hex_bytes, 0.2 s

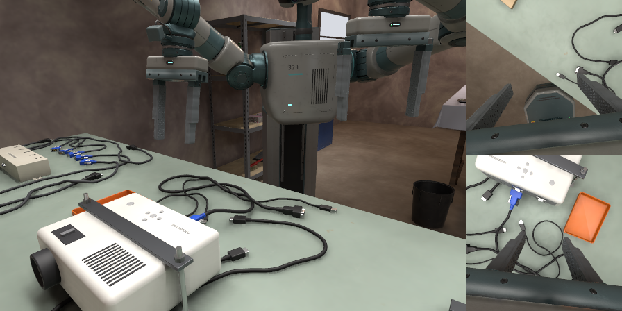R -135 148 626, -11 98 -14, -89 -3 46, 73. L 273 101 561, 0 100 0, -100 0 -7, 128. Camera 1137, -1 30 95, 100 4 0

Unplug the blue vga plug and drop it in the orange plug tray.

8BC64B9327D187B97F6E6801808800800800801000
